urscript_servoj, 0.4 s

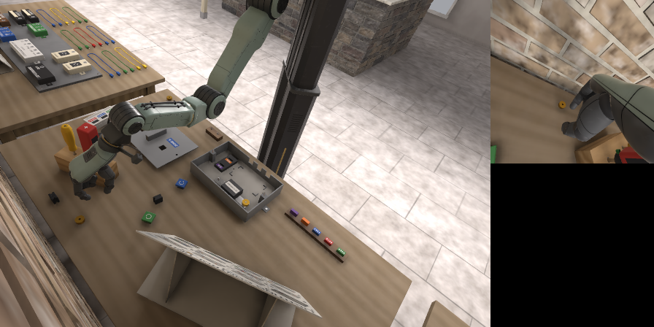R joints -51 35 77 -12 -77 19, 551 535 103, 0 -1 -100, 86 51 0, 20, tips 19 29 149, 20 84 150, 8 53 89, -13 48 80. Torso joints 681. Base. Camera 244 1071 835, -14 -69 -71, -99 3 17
servoj([-0.8821, 0.6027, 1.3470, -0.2133, -1.3448, 0.3284])
rq_move(210)
set_thumb([0.019, 0.029, 0.149])
set_index([0.020, 0.084, 0.150])
set_middle([0.008, 0.053, 0.089])
set_ring([-0.013, 0.048, 0.080])
set_torso([0.681])
set_base([0.000, 0.000, 0.0000])

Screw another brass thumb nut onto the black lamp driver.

servoj([-0.8597, 0.7523, 0.9596, -0.2325, -1.1066, 0.3786])
rq_move(207)
set_thumb([0.019, 0.028, 0.149])
set_index([0.020, 0.085, 0.150])
set_middle([0.008, 0.052, 0.090])
set_base([0.000, 0.000, 0.0002])
